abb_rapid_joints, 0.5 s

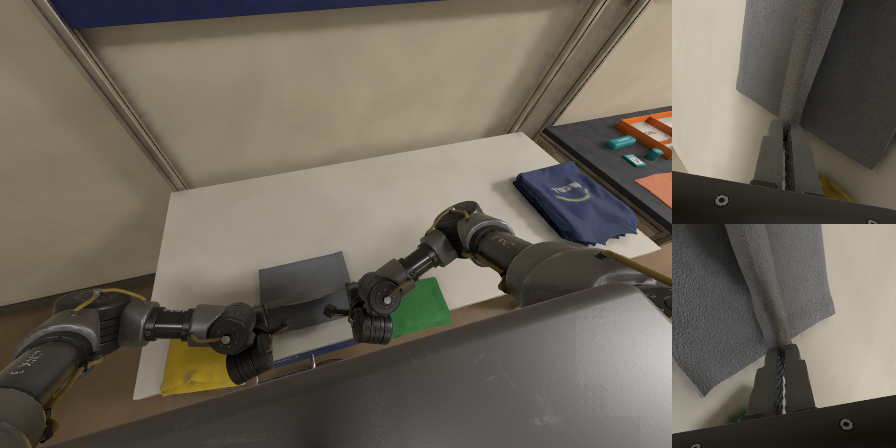R joints 51 20 -117 115 -42 -95 68, 371 -127 884, 70 0 -72, 72 0 70, 5. L joints 48 22 -112 115 -57 -95 77, 372 137 884, 70 0 -72, -72 0 -70, 5. Torso joints 918. Base. Head -14 54. Camera 121 -18 1603, 56 -14 -81, -25 -97 0
T_ROB_R: MoveAbsJ [50.7,20.4,-117.4,114.6,-42.3,-95.0,68.0], vmax, fine, tool0;
T_ROB_R: g_MoveTo 4.6;
T_ROB_L: MoveAbsJ [48.1,21.6,-112.1,114.6,-56.6,-95.3,76.9], vmax, fine, tool0;
T_ROB_L: g_MoveTo 4.6;
Set_torso [917.7];
Set_base [0.0,0.0,0.0];
Set_head [-14.2,54.4];

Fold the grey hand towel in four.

T_ROB_R: MoveAbsJ [50.8,18.2,-121.2,112.4,-42.4,-94.9,72.0], vmax, fine, tool0;
T_ROB_R: g_MoveTo 5.3;
T_ROB_L: MoveAbsJ [48.6,19.3,-116.6,112.2,-56.9,-95.2,81.7], vmax, fine, tool0;
T_ROB_L: g_MoveTo 5.4;
Set_base [0.1,0.0,0.0];
Set_head [-14.3,54.4];
